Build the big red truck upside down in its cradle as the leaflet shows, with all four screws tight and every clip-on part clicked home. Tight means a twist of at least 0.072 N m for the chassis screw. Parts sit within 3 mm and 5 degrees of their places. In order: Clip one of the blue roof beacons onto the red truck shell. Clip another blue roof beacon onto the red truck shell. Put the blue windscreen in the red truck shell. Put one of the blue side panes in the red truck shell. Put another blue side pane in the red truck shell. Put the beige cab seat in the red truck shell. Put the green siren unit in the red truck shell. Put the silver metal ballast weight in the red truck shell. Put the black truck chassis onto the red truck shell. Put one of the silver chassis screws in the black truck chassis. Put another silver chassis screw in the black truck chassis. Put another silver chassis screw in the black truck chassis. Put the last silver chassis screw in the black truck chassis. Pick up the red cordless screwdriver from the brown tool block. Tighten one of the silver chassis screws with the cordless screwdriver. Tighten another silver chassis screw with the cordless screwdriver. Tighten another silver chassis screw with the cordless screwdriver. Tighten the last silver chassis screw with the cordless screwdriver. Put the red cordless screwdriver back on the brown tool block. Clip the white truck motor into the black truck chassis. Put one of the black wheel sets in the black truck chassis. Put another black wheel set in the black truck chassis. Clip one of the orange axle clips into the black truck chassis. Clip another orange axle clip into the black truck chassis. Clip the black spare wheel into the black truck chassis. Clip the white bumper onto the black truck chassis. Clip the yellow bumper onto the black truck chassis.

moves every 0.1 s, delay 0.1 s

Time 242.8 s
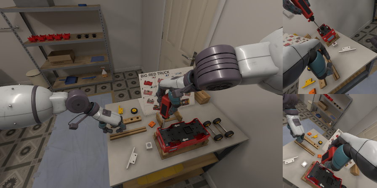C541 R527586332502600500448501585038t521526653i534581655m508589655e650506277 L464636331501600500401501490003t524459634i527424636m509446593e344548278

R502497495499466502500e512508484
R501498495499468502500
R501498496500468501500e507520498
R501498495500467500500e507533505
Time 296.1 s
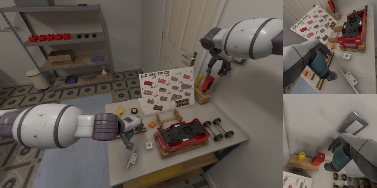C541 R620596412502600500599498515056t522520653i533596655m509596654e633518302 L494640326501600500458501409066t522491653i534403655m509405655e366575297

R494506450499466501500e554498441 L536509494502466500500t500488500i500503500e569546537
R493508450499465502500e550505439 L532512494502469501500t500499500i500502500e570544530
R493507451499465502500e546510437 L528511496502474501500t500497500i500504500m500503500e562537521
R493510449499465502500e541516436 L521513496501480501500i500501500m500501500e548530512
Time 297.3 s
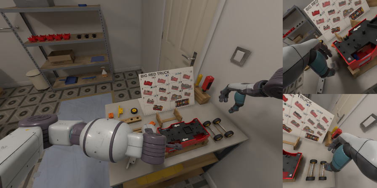C541 R612608349502600501491500600056t522520653i533596655m509596654e672540225 L511649323499600503515503401051t521478653i534406655m509406655e401600310

R494518451499465502500
R495520451499465502500
R494523450499465501500
R495526456499469501500
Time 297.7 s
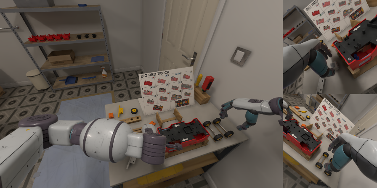C541 R609617329501600501444500583056t522520653i533596655m509596654e672548206 L511649323499600503515503401051t521478653i534406655m509406655e401600310

R496527466499476501500e497509483
R498522478498484501500
R500512491
hold
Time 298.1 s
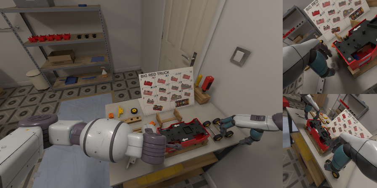C541 R608625319501600501425500566056t522520653i533596655m509596654e672551201 L511649323499600503515503401051t521478653i534406655m509406655e401600310

hold
hold
hold
L500508500
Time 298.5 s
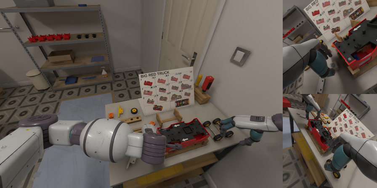C541 R608625319500600500425500566056t522520653i533596655m509596654e672551201 L511649323499600503515503401051t521478653i534406655m509406655e401600310

L500516500500499500500
L499519499
L499514499
L499511500e500502500
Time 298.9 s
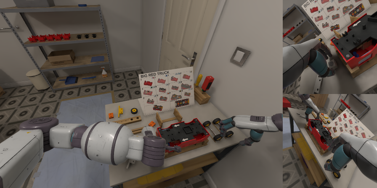C541 R608625319500600500425500566056t522520653i533596655m509596654e672551201 L510656323499600503516503401051t521478653i534406655m509406655e400603308

L500509500
hold
L500501500
R500500499
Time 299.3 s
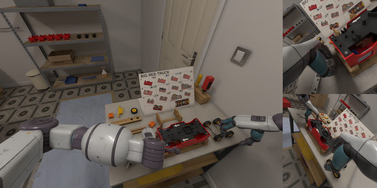C541 R608625318500600500425500566056t522520653i533596655m509596654e672551201 L510658323499600503516503401051t521478653i534406655m509406655e400602308

hold
Lt500498500i500502500m500502500
Lt500495500i500505500m500505500
Li500505500m500505500
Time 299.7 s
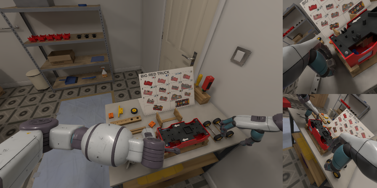C541 R608625318500600500425500566056t522520653i533596655m509596654e672551201 L510658323499600503516503401047t521476653i534408655m509408655e400603308

Lt500496500i500506500m500505500
Lt500496500i500506500m500505500
Lt500496500i500506500m500505500
Lt500496500i500506500m500505500
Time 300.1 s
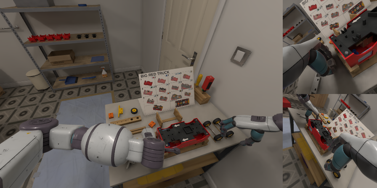C541 R608625318500600500425500566056t522520653i533596655m509596654e672551201 L510658323499600503516503401035t521471653i534416655m509415655e400603308

Lt500496500i500506500m500505500
Lt500501500i500501500m500505500
Lt500496499i500503499m500502499
L500500500499500501500t501487497i499506498m500504498
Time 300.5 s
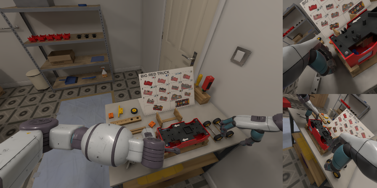C541 R608625318500600500425500566056t522520653i533596655m509596654e672551201 L510658323499600503516503401032t521471654i534419655m509419655e400602308

Lt502479495i499509497m499506497
L500500500500500500500t502478495i499509498m499508497
Li499510497m499509497
hold
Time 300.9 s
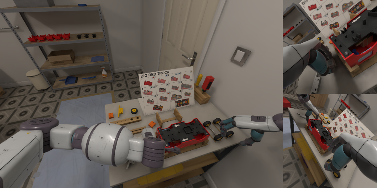C541 R608625318500600500425500566056t522520653i533596655m509596654e672551201 L510658323499600502516503401029t521468653i534419655m509418654e400603308

Li498511497
hold
L500498500
L500491500
